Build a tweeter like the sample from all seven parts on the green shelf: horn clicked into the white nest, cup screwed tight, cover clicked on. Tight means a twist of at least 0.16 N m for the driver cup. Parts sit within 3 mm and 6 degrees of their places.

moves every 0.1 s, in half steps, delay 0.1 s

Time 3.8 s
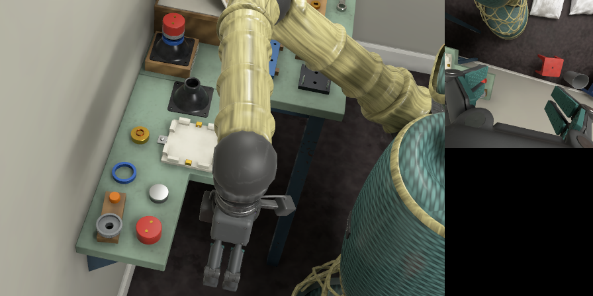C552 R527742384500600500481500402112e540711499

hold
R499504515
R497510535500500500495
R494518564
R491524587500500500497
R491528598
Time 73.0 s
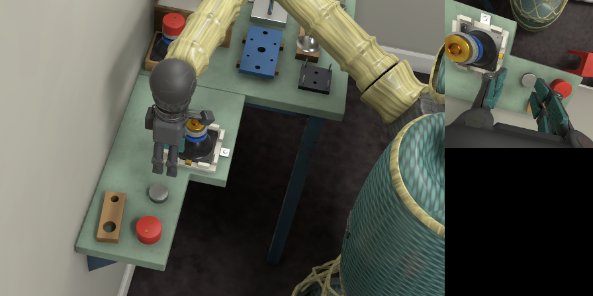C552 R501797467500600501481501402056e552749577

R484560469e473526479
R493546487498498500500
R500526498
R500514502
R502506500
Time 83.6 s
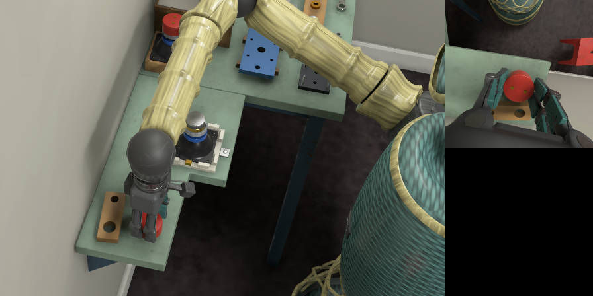C552 R494808437500600500468500405051e533750550

R517422544500496500500
R526438568502494500500
R531454584502492500500
R532466590500492498500
R534472589500492498500
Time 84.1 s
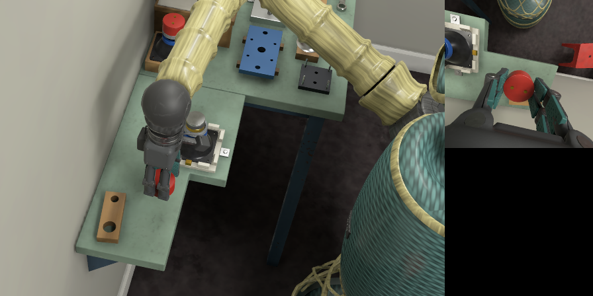C552 R500790453499600500473499404051e543743562

R535472593502492500500
R534472591502492500500e559510572
R534472591502492498500e561514570
R532472591502492498500e562512565
R532472591502492500500
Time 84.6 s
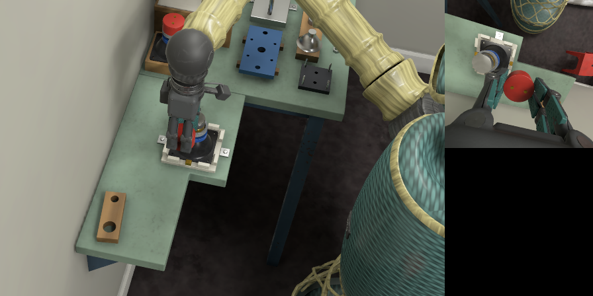C552 R509783478500600499480499402051e559745582

R533484585502492500500
R529498576
R515518546500498498500
R505532517
R500528502502498500500
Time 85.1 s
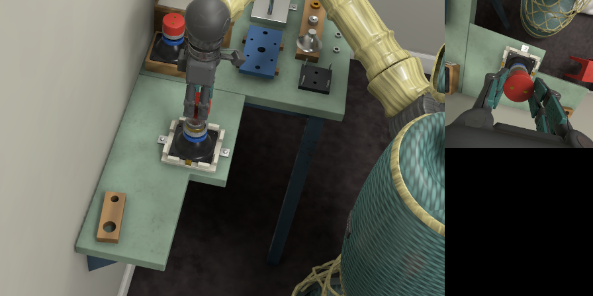C552 R516782496500600499485499401051e575749597

R500514498
R500506498
hold
hold
hold
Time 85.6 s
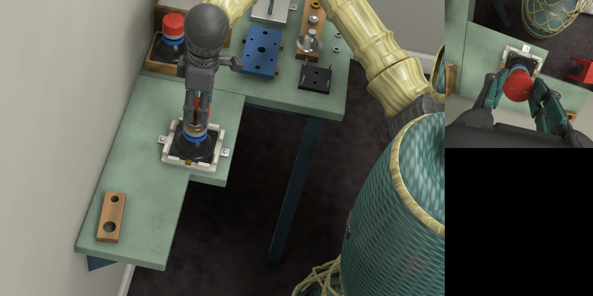C552 R516785496500600500485500401051e575751598

hold
R500508500500502500500
R498516500
R496516499500502500500
R498512498
hold
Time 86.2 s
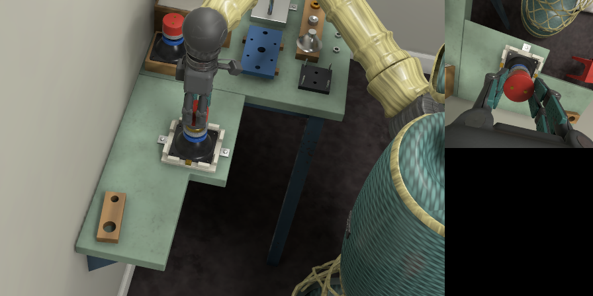C552 R516788496500600500484500401051e575752598

R502502498
R502500500
R502502500
R500502500e496510501
R498504500e496510501
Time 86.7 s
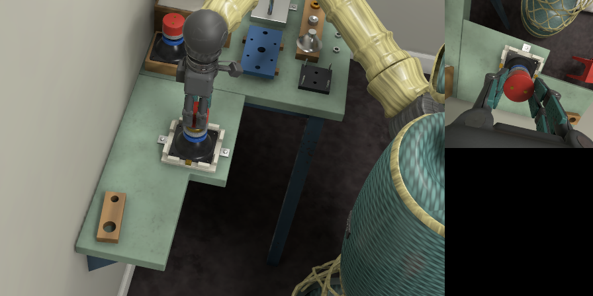C552 R516789496500600500484500401051e575752598

R498504500
hold
R502500498
hold
R500502500
R500512500
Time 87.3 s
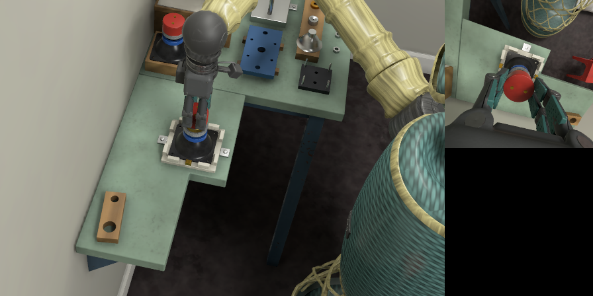C552 R516790496500600500484500401051e574753598

R502524500
R502532500
R500532498
R500528498
R500534500
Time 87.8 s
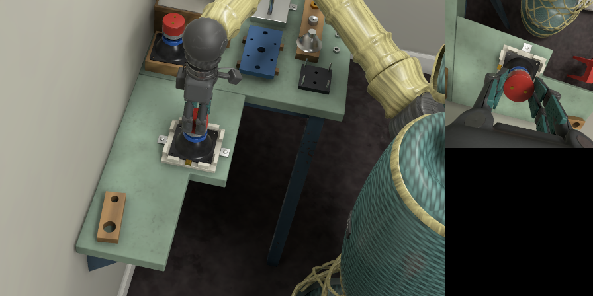C552 R516794496500600500484500401051e574755599

R500536500
R500534500
R498520500
R500508500
R500500500
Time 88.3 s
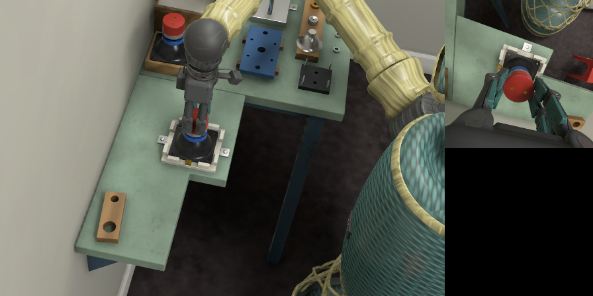C552 R516795496499600500484500401051e575755599

R500496500
hold
hold
R500498500500500498516
R500500500
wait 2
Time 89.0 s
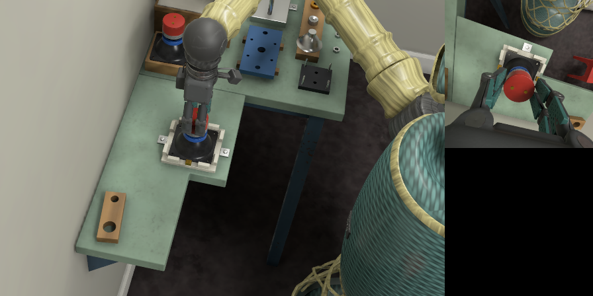C552 R516794496500600500484500401068e575755599

hold
hold
hold
R502480498500500500508
R502456498500500500524
R511432496e503476493
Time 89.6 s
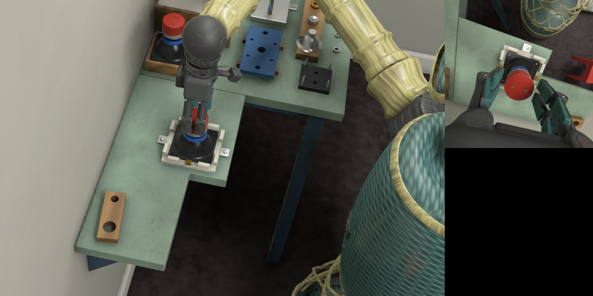C552 R516792496500600500484500401070e575754599

R523420493500500500526
R537424493
R549436490502500500509
R543454491e525462501
R529468494e528458499
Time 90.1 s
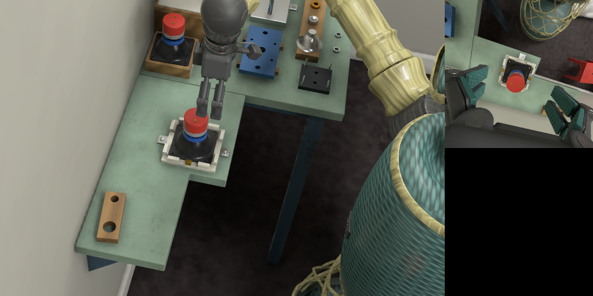C552 R525773494500600500484500401111e578746597

R518482497e520470500
R509492496
R504498497
hold
hold
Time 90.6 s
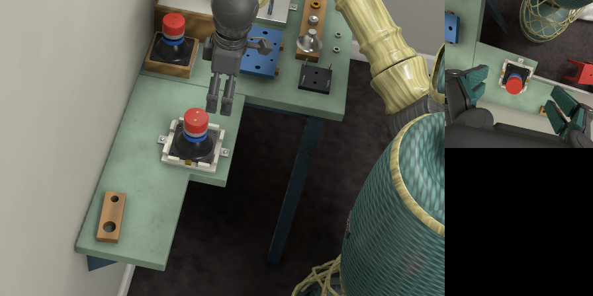C552 R528770494500600500484500401111e582739597

hold
R500500500
hold
hold
hold
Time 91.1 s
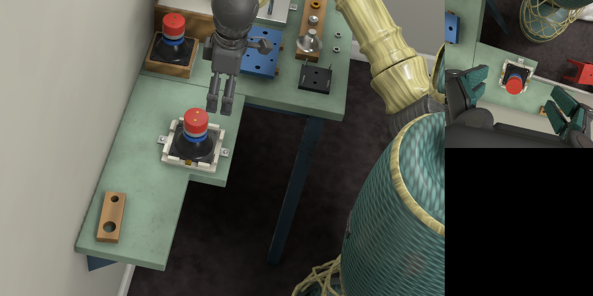C552 R528769494500600500484500401111e582739597

done
